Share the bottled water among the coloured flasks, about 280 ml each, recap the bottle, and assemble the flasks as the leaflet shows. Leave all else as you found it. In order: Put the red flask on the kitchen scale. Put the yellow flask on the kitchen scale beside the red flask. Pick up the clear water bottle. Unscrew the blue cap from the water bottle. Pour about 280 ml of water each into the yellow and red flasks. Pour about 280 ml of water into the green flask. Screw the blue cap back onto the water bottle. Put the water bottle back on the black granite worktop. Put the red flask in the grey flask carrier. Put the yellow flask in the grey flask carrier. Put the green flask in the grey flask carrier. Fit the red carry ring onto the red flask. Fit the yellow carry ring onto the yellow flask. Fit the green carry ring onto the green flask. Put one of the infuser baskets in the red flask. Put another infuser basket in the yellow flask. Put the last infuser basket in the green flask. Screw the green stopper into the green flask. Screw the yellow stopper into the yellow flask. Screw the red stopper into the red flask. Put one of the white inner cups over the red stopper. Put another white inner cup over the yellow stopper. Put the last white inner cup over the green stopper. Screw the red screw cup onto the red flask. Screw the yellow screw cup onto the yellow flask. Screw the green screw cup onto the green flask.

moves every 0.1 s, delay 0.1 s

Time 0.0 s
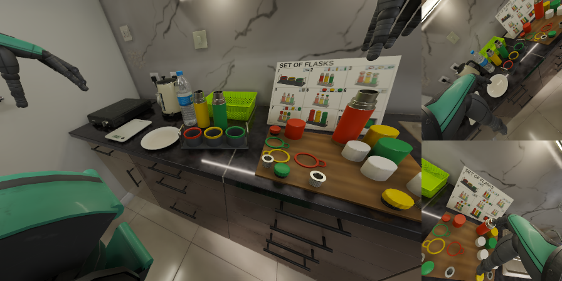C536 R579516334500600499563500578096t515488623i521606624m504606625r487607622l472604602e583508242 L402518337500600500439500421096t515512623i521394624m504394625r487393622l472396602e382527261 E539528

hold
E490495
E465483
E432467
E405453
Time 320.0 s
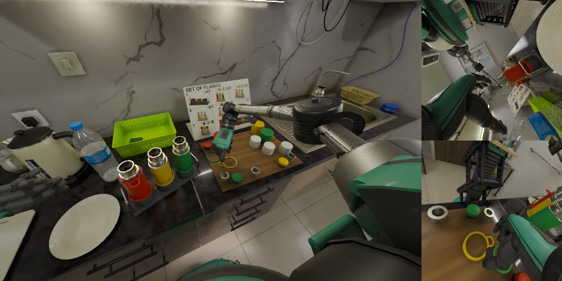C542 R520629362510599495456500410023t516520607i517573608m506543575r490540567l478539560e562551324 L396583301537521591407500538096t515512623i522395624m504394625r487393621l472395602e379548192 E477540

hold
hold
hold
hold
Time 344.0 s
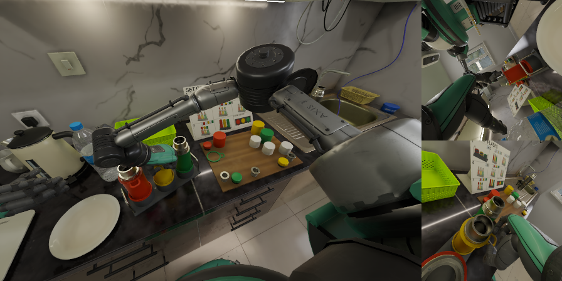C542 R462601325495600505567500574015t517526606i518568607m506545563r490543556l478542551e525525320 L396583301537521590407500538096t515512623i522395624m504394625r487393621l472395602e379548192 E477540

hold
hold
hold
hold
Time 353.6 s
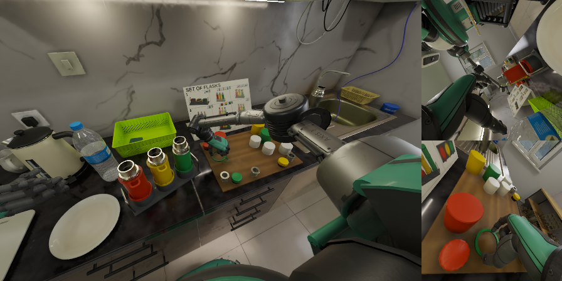C542 R512633372500600501600500505036t515512624i515581624m506545563r489543556l478542551e547549325 L396583301537521590407500538096t515512623i522395624m504394625r487393621l472395602e379548192 E477540

R500497500e498495501
R500492500t500498500
R500488500i500501500
R500487500t500497500i500504500m500499505r500499502l500500502
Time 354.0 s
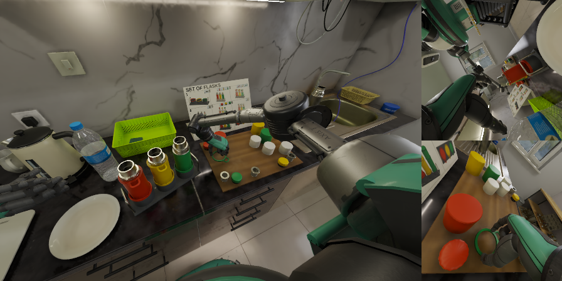C542 R512632372500600501600500505039t515510624i515583626m506545563r489543556l478542551e547547325 L396583301537521590407500538096t515512623i522395624m504394625r487393621l472395602e379548192 E477540

R500491500t500495500i500506499m500498507r500498506l501498505
Rt500494500i500507499m500498508r500499505l500499503
Rt500495500m500500506r500499503l501498505
Ri500503500m500501505r501498503l501499504
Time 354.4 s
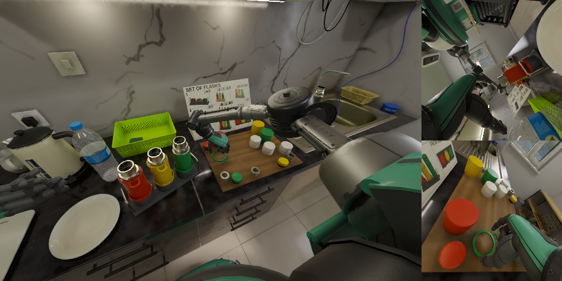C542 R512628372500600501600500505046t515505624i515590625m506543570r490541561l478540555e548545325 L396583301537521590407500538096t515512623i522395624m504394625r487393621l472395602e379548192 E477540

Rr501498504
Rt500499500m500500502
R501500499500499500500t500501499i500496496r500501503l500500501
R502500498500494500500t501506494i500490488l500500501
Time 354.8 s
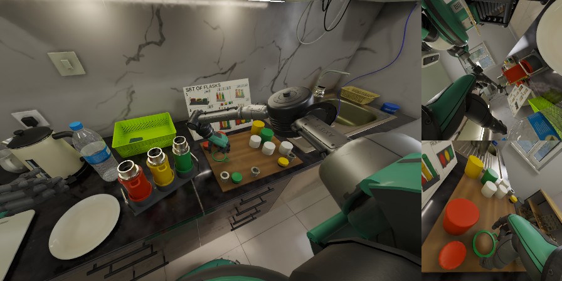C542 R512628372500600501600500505050t515502624i515592625m506544574r491539564l479539559e549545325 L396583301537521590407500538096t515512623i522395624m504394625r487393621l472395602e379548192 E477540

R504500497501489501500t501512485i501488482
R506501496502485501500t501511484i501490486
R507501495502483501500t501510488
R507501495502482501500t500504495i500496499
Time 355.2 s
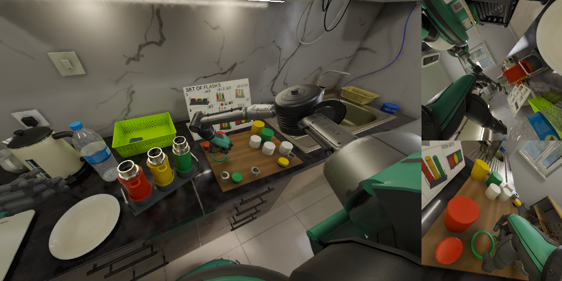C542 R514629371499600502597500522030t516515610i516577608m506544574r490540566l479539559e556543325 L396583301537521590407500538096t515512623i522395624m504394625r487393621l472395602e379548192 E477540

R506501495502482501500t500503498i500497500
R506501495502483501500i500499500e518489498
R507500495502483501500t500504499i500497499m500500499r500500499l500500499e520491497
R507501495502483501500t500502500i500499500m499500500r499500500l501500500e521493496
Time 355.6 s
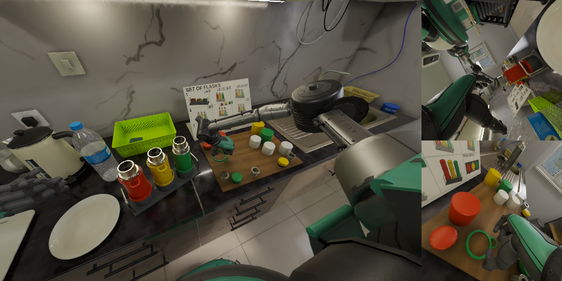C542 R517629369497600505588501547025t516519606i516574608m506544574r490540566l479539560e565539324 L396583301537521590407500538096t515512623i522395624m504394625r487393621l472395602e379548192 E477540

R507502495502482501500t500501500i500498500m500500499e522496495
R506501495502482502500i500501500m500500501r500500501l500500501e525500493
R506501495502483501500e526504492
R506500495502485501500i500501500
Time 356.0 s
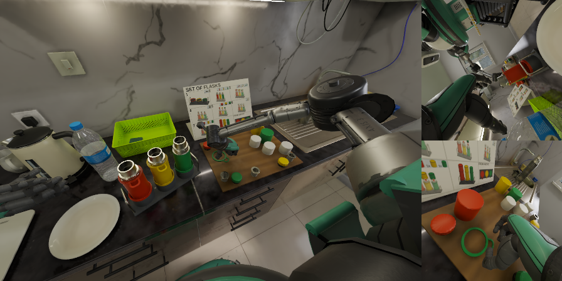C542 R519630367493600506573501569023t516520606i517573607m506543574r490540566l479539560e575539322 L396583301537521590407500538096t515512623i522395624m504394625r487393621l472395602e379548192 E477540

R505501496501488501500
R502499498501493501500
hold
R500500500
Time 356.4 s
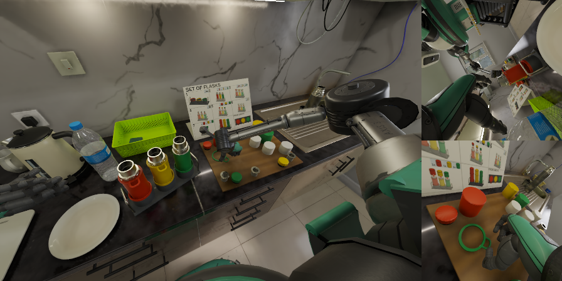C542 R521630365491599507562500579023t516520606i517574608m506544575r490540566l479539560e579539320 L396582301537521591407500538096t515512623i522395624m504394625r487393621l472395602e378548192 E477540

hold
hold
hold
hold
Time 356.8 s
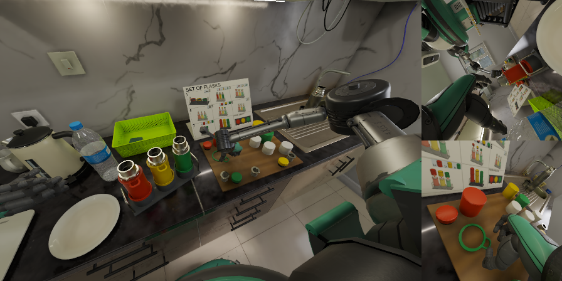C542 R521630365491599507562500579023t516520606i517574608m506544575r490540566l479539560e579539320 L396582301537521590407500538096t515512623i522395624m504394625r487393621l472395602e379548192 E477540

hold
hold
hold
hold
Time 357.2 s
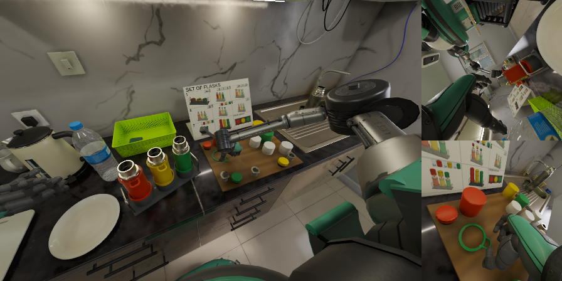C542 R521630365491599507562500578023t516520606i517574608m506544575r490540566l479539560e579539320 L396582301537521590407500538096t515512623i522395624m504394625r487393621l472395602e379548192 E477540

hold
hold
hold
hold
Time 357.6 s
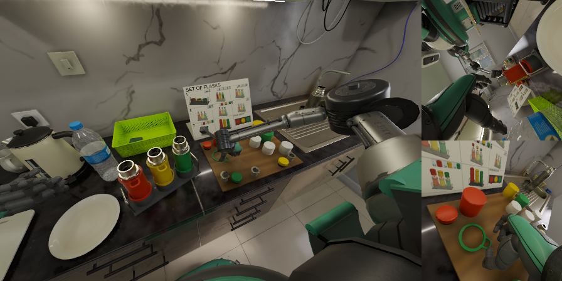C542 R521630365491599507562500578023t516520606i517574608m506544575r490540566l479539560e579539320 L396582301537521590407500538096t515512623i522395624m504394625r487393621l472395602e379548192 E477540

hold
hold
hold
R502508499
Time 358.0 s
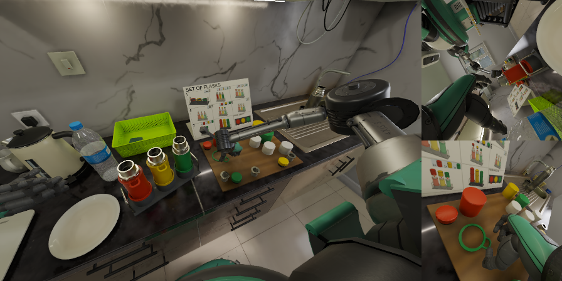C542 R521630365491599507562500578023t516520606i517574608m506544575r490540566l479539560e579539320 L396582301537521590407500538096t515512623i522395624m504394625r487393621l472395602e379548192 E477540

R503516499499499499500
R502519500
R500518500500499500500
R500511500
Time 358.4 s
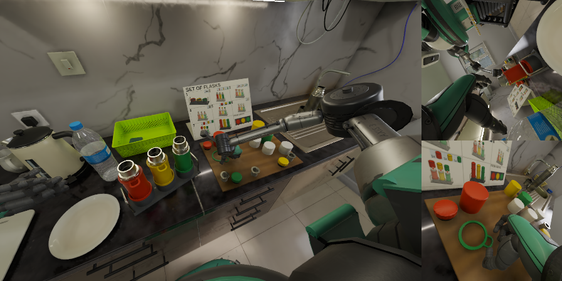C542 R522636365492600506561500579023t516520606i517574608m506544575r490540566l479539560e577542321 L396582301537521590407500538096t515512623i522395624m504394625r487393621l472395602e379548192 E477540

R500504500
hold
hold
hold
